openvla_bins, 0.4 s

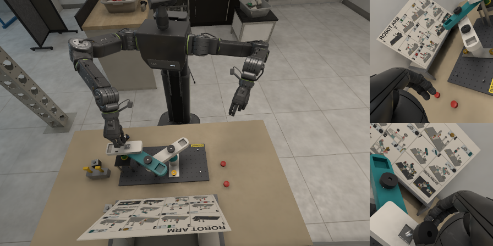R -278 76 740, 3 58 81, 6 81 -58, 30, tips 13 16 104, 20 58 105, 5 60 105, -9 36 47, -19 35 43. L 231 -67 793, 3 58 81, 45 -73 51, 50, tips 13 -8 105, 20 -71 105, 6 -71 105, -8 -34 55, -18 -32 50. Base. Camera 899, -3 -58 -81

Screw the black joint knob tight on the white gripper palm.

132 134 134 128 129 128 49 128 122 130 129 130 129 128 130 128 128 128 128 128 128 128 128 128 128 128 128 128 160 128 128 128 128 128 128 128 128 128 128 128 128 128 128 128 128 128 128
